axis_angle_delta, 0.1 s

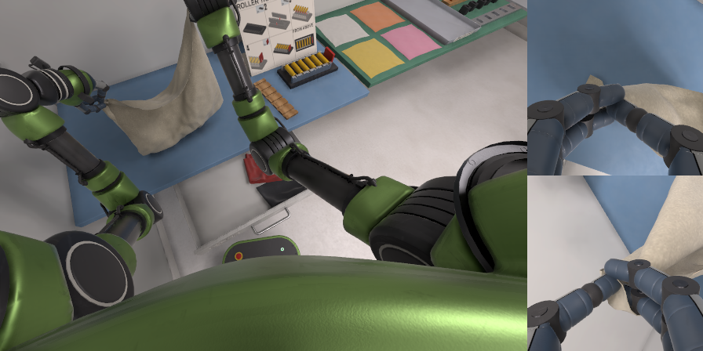R 759 81 1229, 63 27 -72, -77 18 -61, 0, tips 0 -3 142, 12 0 144, -12 2 145. L 587 395 1114, 51 18 -84, 61 -76 21, 0, tips 0 2 141, 12 -1 143, -12 -6 145. Base. Head -9 66. Camera 94 -7 1544, 40 -6 -91, -15 -99 0

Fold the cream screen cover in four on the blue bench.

right position: 0.1 -2.6 0.3; rotation: -0.80 0.57 0.21 2.4; thumb: 0.0 2.2 -1.4; index: 0.0 -1.8 -1.1; middle: 0.0 -2.1 -1.2
left position: 0.1 1.5 3.4; rotation: 0.51 -0.85 -0.13 3.9; thumb: 0.0 -1.8 -1.2; index: 0.0 1.4 -0.7; middle: 0.0 1.9 -1.0
base: 0.0 0.0 0.0
